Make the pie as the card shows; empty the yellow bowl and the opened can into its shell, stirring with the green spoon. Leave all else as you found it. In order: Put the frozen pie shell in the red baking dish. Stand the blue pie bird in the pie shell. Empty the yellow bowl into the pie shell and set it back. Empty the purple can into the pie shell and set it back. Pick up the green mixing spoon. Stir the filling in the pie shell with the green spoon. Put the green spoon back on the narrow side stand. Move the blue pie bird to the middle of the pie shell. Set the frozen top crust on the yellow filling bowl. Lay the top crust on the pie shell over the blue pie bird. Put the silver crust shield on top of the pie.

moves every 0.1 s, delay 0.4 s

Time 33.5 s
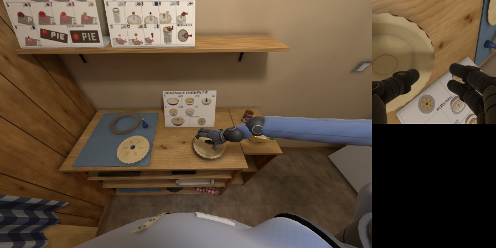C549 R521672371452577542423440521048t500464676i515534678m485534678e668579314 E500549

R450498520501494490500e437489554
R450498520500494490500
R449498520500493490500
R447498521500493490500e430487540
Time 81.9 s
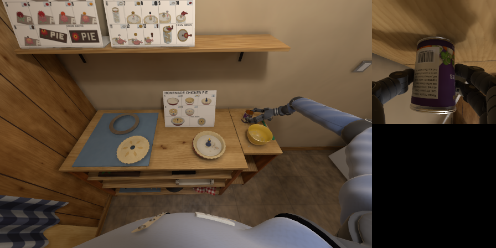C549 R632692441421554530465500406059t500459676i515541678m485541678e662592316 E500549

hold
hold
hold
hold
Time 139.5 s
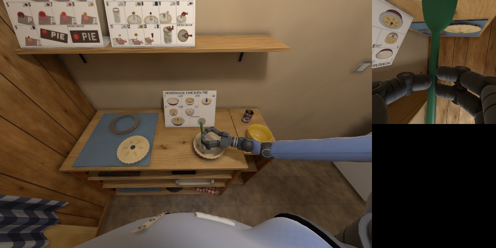C549 R523658367407512535465500406005t500484659i515512660m485513661e679578296 E500549

R483486508494500485500e501480506
R478483511492500479500e498481510
R476483512490500475500e492484519
R477486512490500474500e483478535
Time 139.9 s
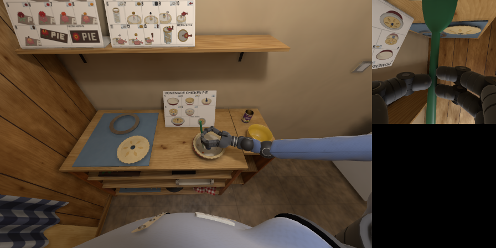C549 R522657368408518535465501406005t500484659i515512660m485513661e679575297 E500549

R479492512491500474500
R481497512491499475500
R482503510491500475500
R485507509491500476500e450475559
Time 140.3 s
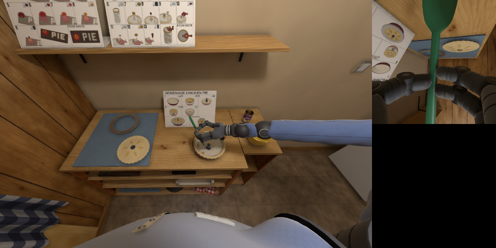C549 R513652373419550531465500406005t500484659i515512660m485512661e675568307 E500549

R486511508491500477500e446482556
R488515507491500477500
R489519506492500477500
R495519502492500478500t500516487i500490495m500488493
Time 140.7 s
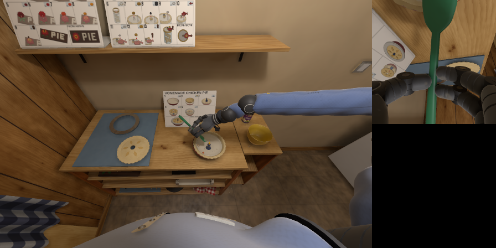C549 R507655377440577523465501406005t500484659i515512660m485512661e659556330 E500549

R505514496493500480500
R520505487494501484500
R536495476496501490500e509482494
R547488473498502496500e533485477
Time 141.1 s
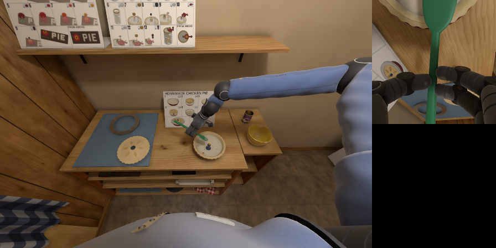C549 R504664379466593513466500406005t500484659i515512660m485512661e635550351 E500549

R554488477498504498500e544489468
R556491489497508498500
R557495502496513498500
R558499510495516498500e540500464
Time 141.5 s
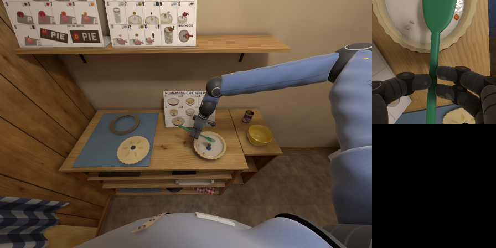C549 R519662371480598508464501407005t500484659i515512660m485512660e637542349 E500549

R559500514495517498500e536498465
R560499515496517498500e533499465
R561498515496517497500e530501467
R561499513497517497500e527502468
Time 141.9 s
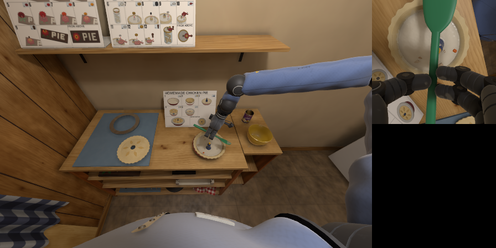C549 R543660372483598507449498414005t500484659i515512660m485513660e654540335 E500549

R560498515497518497500e523501471
R560499515497518497500e519501474
R559499515497518497500e517502476
R560498515498518497500e515502477
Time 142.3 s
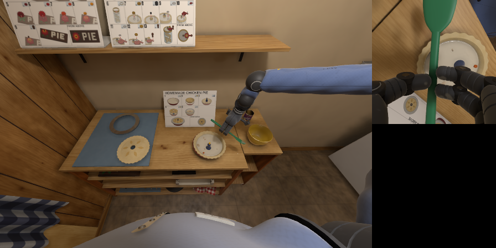C549 R569660378487599505429495430005t500484659i515512660m485513660e666540321 E500549

R561498515498517497500e513501479
R561498515498517496500e511502483
R560498516498518496500e508503488
R560498516498518496500e506503491
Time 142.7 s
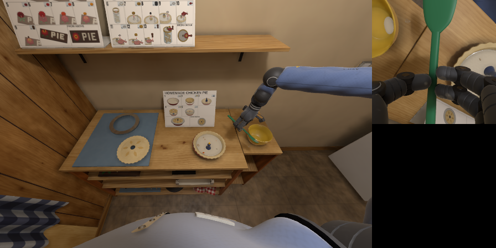C549 R592660385491600503415494448005t500484659i515512660m485512660e672540312 E500549

R560499515499517496500e505501491
R558501516499516497500e502501496
R555505520499515497500
R549512525500511497500
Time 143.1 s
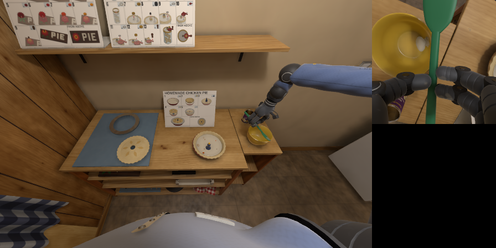C549 R621661393496600501403496475005t500484659i515512660m485512660e678541303 E500549

R541523530500506497500
R535530535
R532534539
R530536536501500499500e475519537
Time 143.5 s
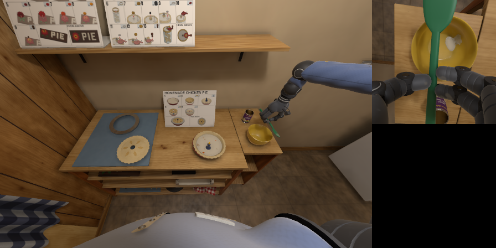C549 R645663402499600500400499496005t500484659i515512660m485512660e678541304 E500549

R525537532e474522536
R518538524e477529529
R510541514
R504540505
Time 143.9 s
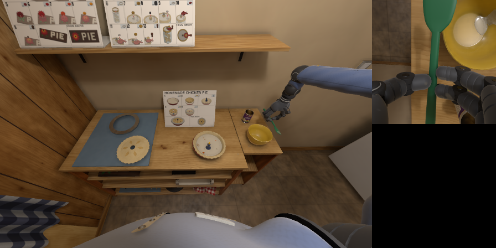C549 R660677417499600499400499498005t500484659i515512660m485512660e669548317 E500549

R499535502
R497529500
R496522499
R497515499
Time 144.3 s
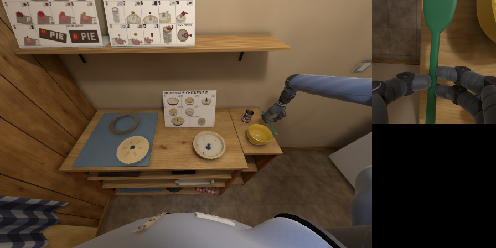C549 R666695424499600499400499498005t500484659i515512660m485512660e662558326 E500549

R499509499
R499505499
hold
hold
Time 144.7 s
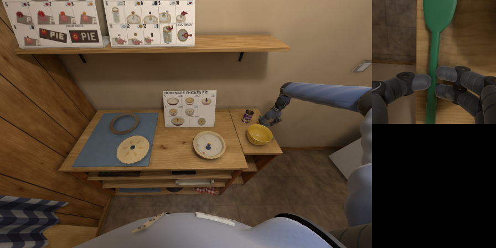C549 R666705424500600500400500498005t500484659i515512660m485513661e659565328 E500549

hold
R499498499
hold
hold
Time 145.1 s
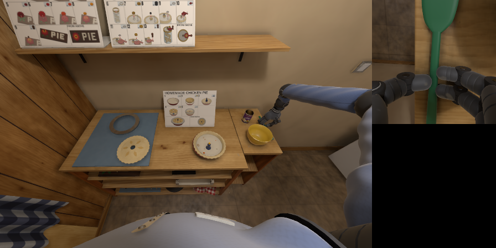C549 R666706425500600500400500498005t500485658i515513660m485513661e659566328 E500549

hold
hold
Rt500508495i500495498m500494497
Rt500500499i500499500m500499500
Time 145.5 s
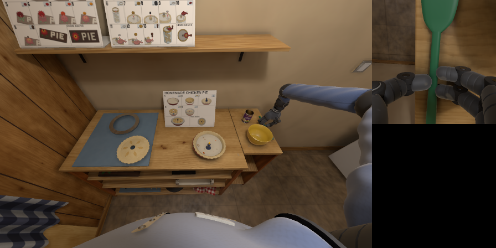C549 R666706424500600500400500498005t500485658i515512660m485513660e659565328 E500549

Rt500498500i500501500m500501500
Rt500497500i500503500m500503500
Rt500497500i500504500m500504500
Rt500493500i500508500m500508500
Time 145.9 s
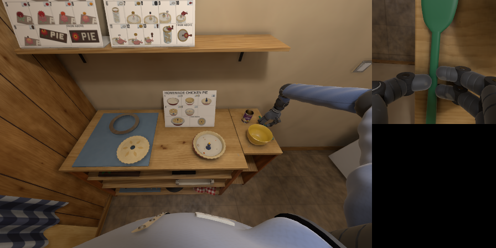C549 R666706424500600500400500498006t500484659i515512660m485513660e659565328 E500549

R499498499t500495500i500507500
hold
hold
hold
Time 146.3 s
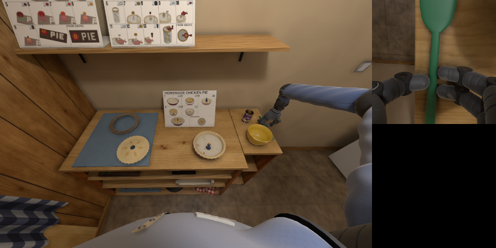C549 R666706424500600500400500498014t500480658i515517660m485517660e659565328 E500549

hold
hold
R499494498
R499488498
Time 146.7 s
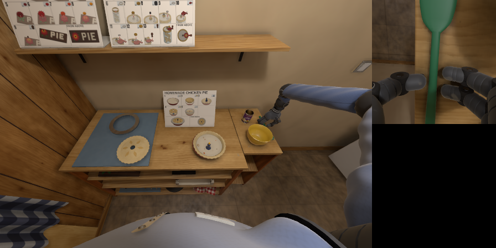C549 R666706424500600500400500498022t500477658i515521660m485522660e659565328 E500549

R499476498
R499462498
R497453497t500492501i500508500m500508500
R494451493t500487502i500513500m500513500
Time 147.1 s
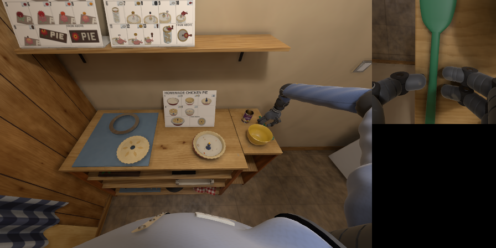C549 R666705424500600500400500498022t500477658i515521660m485522660e659565327 E500549

R489454483e513478486
R482458471
R476462461t500498500
R473463455t500499499
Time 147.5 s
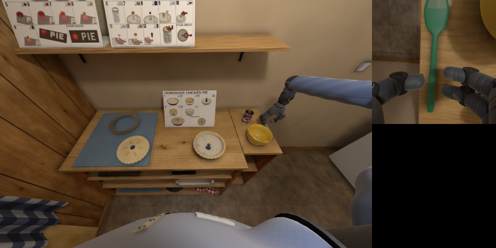C549 R665687423500600501400500498035t500470659i515528660m485528661e665555322 E500549

R471464454
R470464455t500500499e517489469
R466469458e512490476
R460477462e508494483
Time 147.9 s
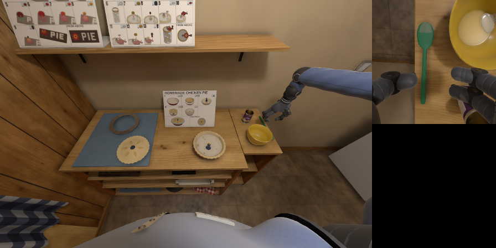C549 R657671409501600501400501498048t500464660i515534660m485535661e676547307 E500549

R452487467e504498492
R445494472e497500505
R441498475e494500512
R439499476e493502514
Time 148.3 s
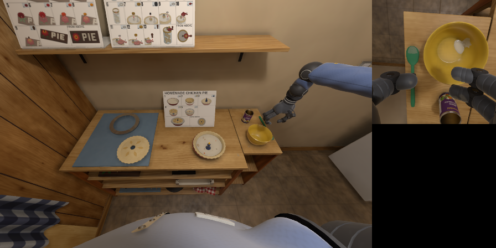C549 R643658392501600502400501498048t500464659i515534660m485535661e682543294 E500549

R439499476e492501516
R440499475e489501520
R439498475e485495525
R439500475e482487529
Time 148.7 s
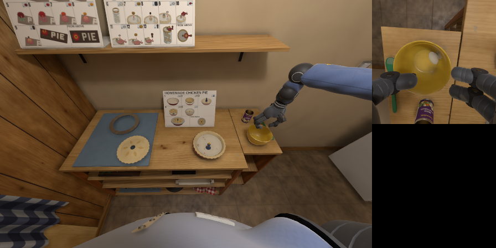C549 R620657380501600501400501498048t500464659i515534660m485535661e681542297 E500549

R439499476e481488530
R439498476e478494532
R440501475499500500500e475500535
R441500478e472498537
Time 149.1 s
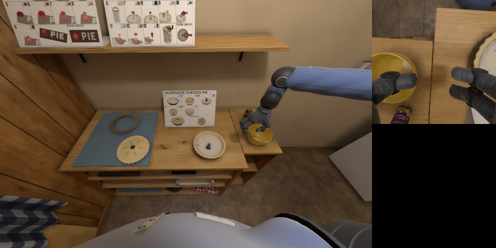C549 R598656371501600501400501498048t500464659i515534660m485535661e677540304 E500549

R444505488e464489541
R449513503e460491542
R453520517e461504540
R455526526e460515538
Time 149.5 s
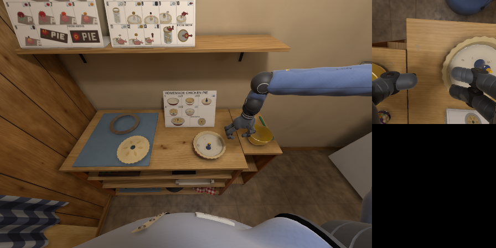C549 R570657360501600500400501498048t500464659i515534660m485535661e663536324 E500549

R461525529e464516532
R469521523
R480512514
R491505505
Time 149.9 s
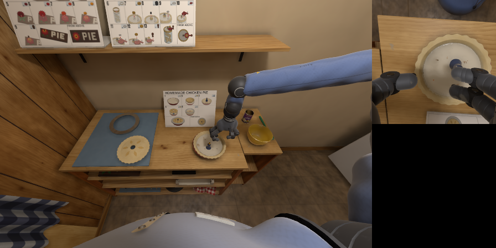C549 R551665366501600499400501498048t500464659i515534660m485535661e644536343 E500549

hold
hold
hold
hold
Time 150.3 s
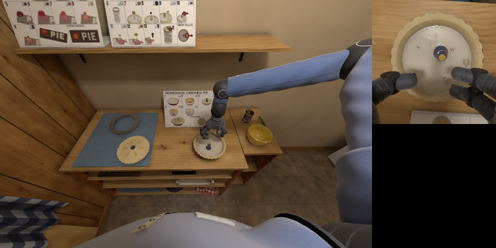C549 R542672372501600499400501498048t500464659i515534660m485535661e635540350 E500549

hold
hold
hold
hold
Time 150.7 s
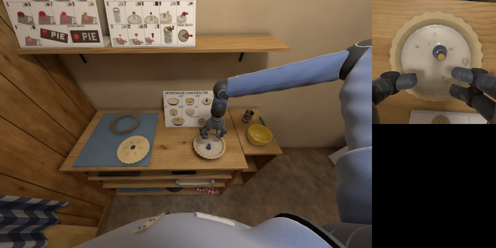C549 R541672373501600500400501498048t500464659i515534660m485535661e635540350 E500549

hold
R497503494
R494508489t500504500i500496500m500496500
R493515484t500502500i500499500m500498500
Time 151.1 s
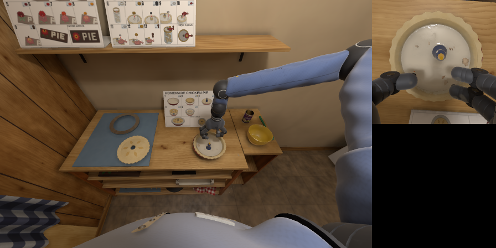C549 R542672373501600500400501498048t500464659i515534660m485535661e635540350 E500549

R493520484t500507498i500495498m500494498
R495523488t500503499i500499499m500499499
R497524494t500501500i500499500m500499500e498515502
R499524498i500500501
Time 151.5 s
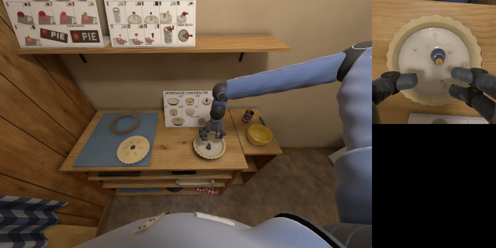C549 R540676369501600500400501498044t500466659i515532660m485533661e634543351 E500549

R499523499
R499518499
R499512499
R499505499
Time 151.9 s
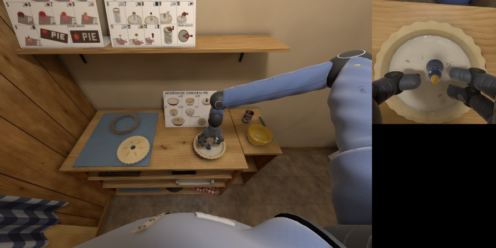C549 R539687366501600500400501498040t500469658i515531660m485531660e632551352 E500549

hold
hold
Rt500503500i500497500m500497500
Rt500505500i500495500m500495500
